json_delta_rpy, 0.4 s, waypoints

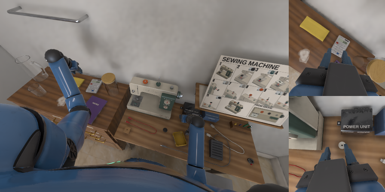R 520 -207 111, 54 7 -84, 12 -99 -1, 46. L 588 598 358, 46 19 -87, 37 -93 0, 36. Base. Camera 102 15 886, 57 12 -81, 20 -98 0

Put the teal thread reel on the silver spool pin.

{"right": {"position": {"x": 4.2, "y": -17.4, "z": -13.3}, "rotation": {"roll": -0.2, "pitch": 0.1, "yaw": -1.8}}, "left": {"position": {"x": 0.0, "y": 0.1, "z": -0.1}}, "base": {"forward": -0.1, "left": 0.0, "turn_left": 0.0}}
